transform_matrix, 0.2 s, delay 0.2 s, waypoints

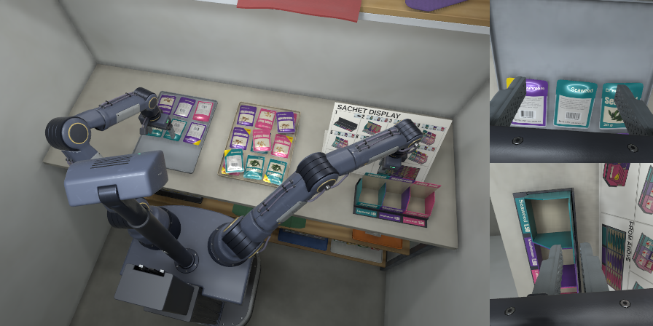R 422 -631 213, 0 0 -100, 100 1 0, 18. L 434 237 152, -1 0 -100, 6 100 0, 92. Base. Camera -187 -321 1305, 43 15 -89, 22 -97 -5
right matrix: -0.007 1.000 -0.001 0.422 1.000 0.007 0.004 -0.631 0.004 -0.001 -1.000 0.213; gripper: 0.018
left matrix: -0.998 0.059 -0.013 0.434 0.059 0.998 0.003 0.237 0.013 0.003 -1.000 0.152; gripper: 0.092
base: 0.000 0.000 0.000

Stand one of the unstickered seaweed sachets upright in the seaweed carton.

right matrix: 0.000 1.000 0.002 0.422 1.000 0.000 0.001 -0.631 0.001 0.002 -1.000 0.217
left matrix: -0.996 0.084 0.005 0.501 0.084 0.996 -0.001 0.249 -0.006 -0.001 -1.000 0.094
